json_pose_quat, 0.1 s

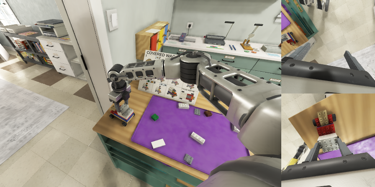R 519 -105 108, 1 0 -100, 55 -84 0, 56. L 358 291 422, 0 0 -100, 0 100 0, 110. Base. Head -24 42. Camera 115 -34 559, 68 -30 -67, -41 -91 0
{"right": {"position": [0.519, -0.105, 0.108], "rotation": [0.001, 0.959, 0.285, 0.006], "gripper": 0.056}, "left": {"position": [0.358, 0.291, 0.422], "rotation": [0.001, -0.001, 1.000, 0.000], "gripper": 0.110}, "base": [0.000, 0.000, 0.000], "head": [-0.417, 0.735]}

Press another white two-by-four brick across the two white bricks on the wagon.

{"right": {"position": [0.515, -0.106, 0.091], "rotation": [-0.002, 0.959, 0.285, -0.004], "gripper": 0.046}, "left": {"position": [0.359, 0.291, 0.422], "rotation": [0.000, -0.001, 1.000, 0.000]}}
